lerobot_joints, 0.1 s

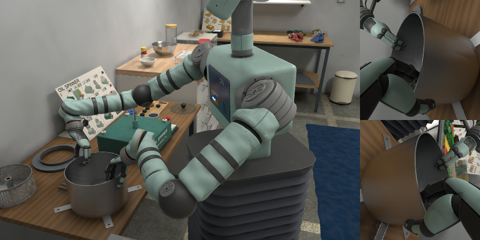R joints 52 29 -22 50 118 -110 -87, 562 -193 861, 29 22 -93, -59 81 0, 24, tips 13 21 104, 20 58 105, 5 58 105. L joints 55 25 -70 106 42 -85 54, 441 -28 861, 30 23 -93, -59 81 0, 24, tips 13 -21 104, 20 -58 105, 5 -58 105. Torso joints 285. Base. Camera 411 844 1501, -20 -88 -43, -97 23 -1
{"right_j1.pos": 52.0, "right_j2.pos": 29.1, "right_j3.pos": -21.5, "right_j4.pos": 50.4, "right_j5.pos": 118.1, "right_j6.pos": -110.1, "right_j7.pos": -87.0, "right_grip.pos": 30, "right_thumb_x.pos": 12.7, "right_thumb_y.pos": 20.8, "right_thumb_z.pos": 104.1, "right_index_x.pos": 20.1, "right_index_y.pos": 57.6, "right_index_z.pos": 105.2, "right_middle_x.pos": 5.2, "right_middle_y.pos": 57.8, "right_middle_z.pos": 105.3, "left_j1.pos": 54.7, "left_j2.pos": 25.4, "left_j3.pos": -70.4, "left_j4.pos": 105.6, "left_j5.pos": 41.9, "left_j6.pos": -84.7, "left_j7.pos": 54.0, "left_grip.pos": 30, "left_thumb_x.pos": 12.7, "left_thumb_y.pos": -21.0, "left_thumb_z.pos": 104.5, "left_index_x.pos": 20.1, "left_index_y.pos": -57.7, "left_index_z.pos": 105.3, "left_middle_x.pos": 5.5, "left_middle_y.pos": -57.7, "left_middle_z.pos": 105.3, "t1.pos": 285.5, "forward.pos": 0.0, "left.pos": 0.0, "turn_left.pos": 0.0}

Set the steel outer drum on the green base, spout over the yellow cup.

{"right_j1.pos": 52.0, "right_j2.pos": 29.2, "right_j3.pos": -21.6, "right_j4.pos": 50.6, "right_j5.pos": 118.0, "right_j6.pos": -110.1, "right_j7.pos": -86.8, "right_grip.pos": 26, "right_thumb_x.pos": 12.7, "right_thumb_y.pos": 22.8, "right_thumb_z.pos": 104.1, "right_index_x.pos": 20.1, "right_index_y.pos": 55.6, "right_index_z.pos": 105.2, "right_middle_x.pos": 5.2, "right_middle_y.pos": 54.8, "right_middle_z.pos": 105.3, "left_j1.pos": 54.7, "left_j2.pos": 25.3, "left_j3.pos": -70.4, "left_j4.pos": 105.6, "left_j5.pos": 41.9, "left_j6.pos": -84.7, "left_j7.pos": 54.0, "left_grip.pos": 25, "left_thumb_x.pos": 12.7, "left_thumb_y.pos": -24.0, "left_thumb_z.pos": 104.5, "left_index_x.pos": 20.1, "left_index_y.pos": -54.7, "left_index_z.pos": 105.3, "left_middle_x.pos": 5.5, "left_middle_y.pos": -54.7, "left_middle_z.pos": 105.3, "t1.pos": 285.5, "forward.pos": 0.1, "left.pos": 0.1, "turn_left.pos": 0.0}
